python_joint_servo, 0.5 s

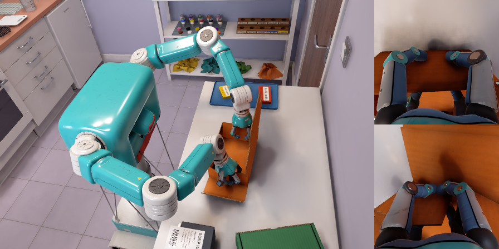R joints 89 43 -86 103 68 -74 -52, 517 -119 11, 39 -2 -92, -65 70 -29, 1, tips 0 -9 120, 7 0 118, 0 6 118, -7 0 119. L joints 106 37 -103 84 -70 65 103, 519 104 35, 6 -2 -100, 75 66 3, 36, tips 0 28 121, 28 0 121, 0 -22 120, -21 0 119. Torso joints 381. Base. Camera 592 -751 973, -25 66 -71, 96 24 -11
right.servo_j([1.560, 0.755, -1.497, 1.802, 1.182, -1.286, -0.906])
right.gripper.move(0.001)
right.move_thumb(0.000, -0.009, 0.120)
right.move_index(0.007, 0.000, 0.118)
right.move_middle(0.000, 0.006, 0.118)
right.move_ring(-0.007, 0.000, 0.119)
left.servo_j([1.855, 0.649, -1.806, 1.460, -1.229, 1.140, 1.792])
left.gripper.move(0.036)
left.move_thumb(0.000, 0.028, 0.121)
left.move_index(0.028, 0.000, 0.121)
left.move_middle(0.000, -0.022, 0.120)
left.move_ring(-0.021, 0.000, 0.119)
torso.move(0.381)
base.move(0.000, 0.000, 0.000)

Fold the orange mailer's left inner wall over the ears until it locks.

right.servo_j([1.537, 0.744, -1.522, 1.808, 1.126, -1.267, -0.877])
right.gripper.move(0.000)
right.move_thumb(0.000, 0.015, 0.101)
right.move_index(-0.022, 0.000, 0.091)
right.move_middle(0.000, -0.025, 0.089)
right.move_ring(0.023, 0.000, 0.091)
left.servo_j([1.850, 0.614, -1.825, 1.414, -1.243, 1.160, 1.782])
left.gripper.move(0.011)
left.move_thumb(0.000, 0.015, 0.118)
left.move_index(0.006, 0.000, 0.114)
left.move_middle(0.000, -0.006, 0.114)
left.move_ring(-0.008, 0.000, 0.114)
torso.move(0.380)
